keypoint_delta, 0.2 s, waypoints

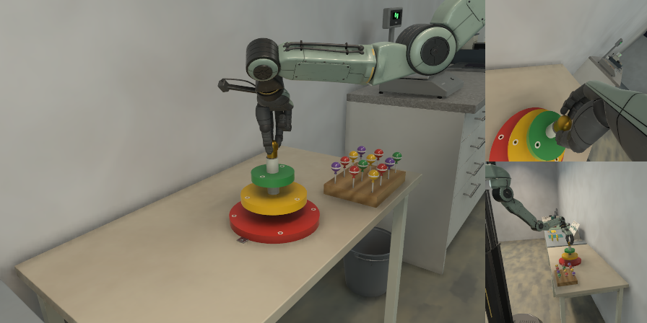R 57 324 994, 0 100 1, 30 -1 95, 35, tips 18 29 148, 31 83 150, 8 82 149, -13 51 68. Camera 547, -2 35 94, 100 6 0

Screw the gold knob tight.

R500501500500500494499500506t501497500i500502500m500503501r500497508
